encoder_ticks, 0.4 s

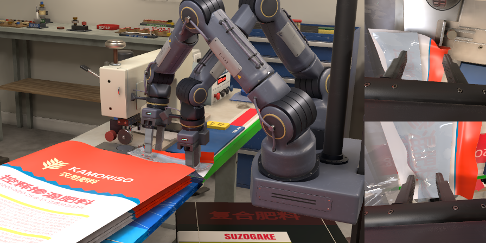R joints -59 60 -12 92 -8 49 58, 336 131 16, 0 -11 -99, 0 -99 11, 37. L joints -21 49 0 92 -35 57 45, 484 84 35, 0 19 -98, 0 -98 -19, 63. Torso joints 429. Base. Camera -225 1556 586, 37 -89 -28, -92 -39 2
1371,2735,1916,3098,1959,2609,2711,37,1809,2608,2047,3091,1651,2691,2561,63,429,0,0,2048

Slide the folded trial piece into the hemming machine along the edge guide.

1408,2708,1937,3150,1970,2522,2680,37,1807,2612,2045,3090,1648,2691,2563,63,428,0,0,2048
